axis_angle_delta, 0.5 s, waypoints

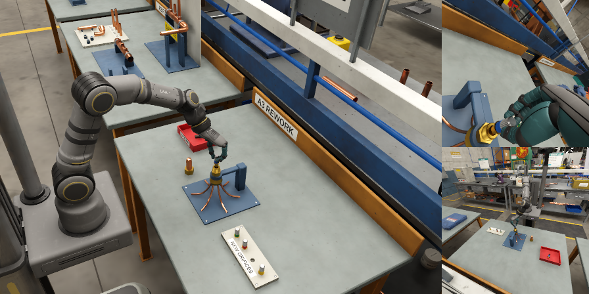R 502 3 195, 0 0 -100, 58 -82 0, 7, tips 12 26 104, 20 48 105, 5 45 104. Base. Camera 55 -862 1024, 37 69 -63, 89 -45 3

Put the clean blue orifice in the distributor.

position: 0.0 0.0 -1.5; rotation: -0.76 0.17 0.62 0.5; gripper: 0.0; thumb: 0.1 1.0 -0.3; index: -0.2 -0.8 -0.3; middle: 0.0 -0.3 -0.2
base: 0.0 0.0 0.0
